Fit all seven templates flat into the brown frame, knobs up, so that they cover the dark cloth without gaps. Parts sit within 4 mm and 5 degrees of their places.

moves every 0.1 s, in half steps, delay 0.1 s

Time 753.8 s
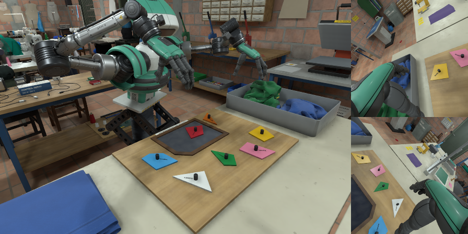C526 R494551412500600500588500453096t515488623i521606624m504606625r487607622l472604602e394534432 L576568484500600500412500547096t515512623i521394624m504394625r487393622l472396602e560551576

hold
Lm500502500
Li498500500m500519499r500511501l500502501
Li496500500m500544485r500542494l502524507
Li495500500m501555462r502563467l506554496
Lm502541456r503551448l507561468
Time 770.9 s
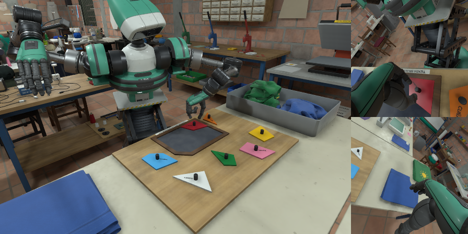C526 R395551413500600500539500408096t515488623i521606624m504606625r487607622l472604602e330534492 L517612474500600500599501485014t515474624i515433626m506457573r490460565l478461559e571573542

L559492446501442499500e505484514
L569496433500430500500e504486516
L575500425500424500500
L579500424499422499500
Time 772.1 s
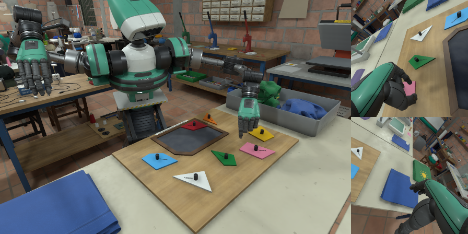C526 R395551413500600500539500408096t515488623i521606624m504606625r487607622l472604602e330534492 L562611430499600501515499599014t515474624i515433626m506457574r490460566l478461560e571570537

L552508447497446497500
L535508465500464497500
L518506481500480497500
L507504493
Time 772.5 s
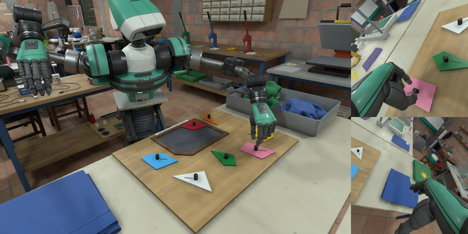C526 R395551413500600500539500408096t515488623i521606624m504606625r487607622l472604602e330534492 L570613423499600500488499599014t515474624i515433626m506457574r490460566l478461560e569571531

L501500499499498499500
L500500500
hold
L499502501
L499514501
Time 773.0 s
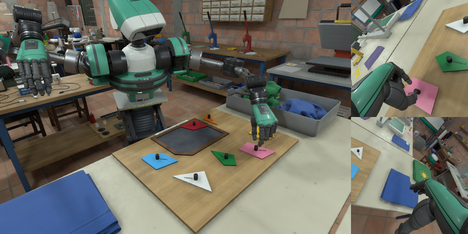C526 R395551413500600500539500408096t515488623i521606624m504606625r487607622l472604602e330534492 L571613422500600500486500599014t515474624i515433626m506457574r490460566l478461560e569571530

L500528503500500497500t500498500i500503500
L501534501t500497500i500504499
L501528501t501494499i501508498m500500497r500500497l501500498
L500516500t500497500i500505500m500500501r500499500l501500500
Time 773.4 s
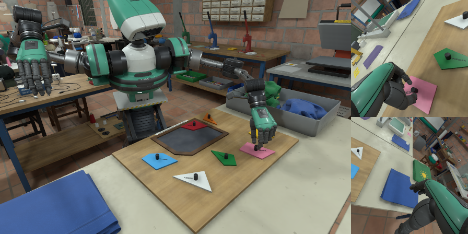C526 R395551413500600500539500408096t515488623i521606624m504606625r487607622l472604602e330534492 L571618422501600500486500599011t515472624i515435626m506457574r490460566l478461560e569572531

L499508501t500497501i500502501m500500501r500500501
Lt500498501i500502501l500500501
Lt500496500i501505500
Lt500494500i501506500
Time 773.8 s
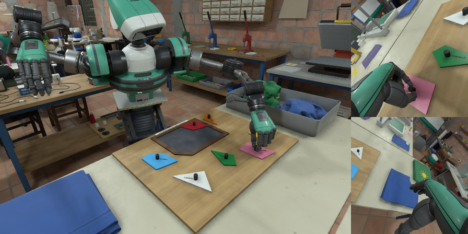C526 R395551413500600500539500408096t515488623i521606624m504606625r487607622l472604602e330534492 L571620422501600500486500599005t515468625i516439626m506457574r490460566l479461560e569573531

Lt500498499i500502499
Lt500494498i500505498m500500499r500500499l500500499
L500496500t501490496i501509496m500500497r500500497l500500497
L500488500t501490497l501500497
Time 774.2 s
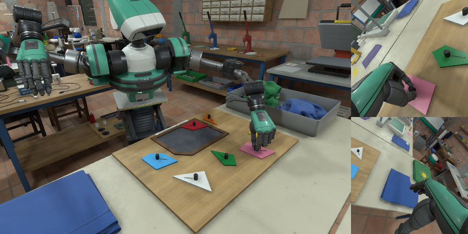C526 R395551413500600500539500408096t515488623i521606624m504606625r487607622l472604602e330534492 L571620422501600500486500599003t515467625i516441626m506457574r490460566l479461560e569573531

L500474500m500500497r500500497
L500462500m500500497r500500497l501499497
L499460501500504500500m500500497
L494470505500512500500m500500497r500500497l500500498
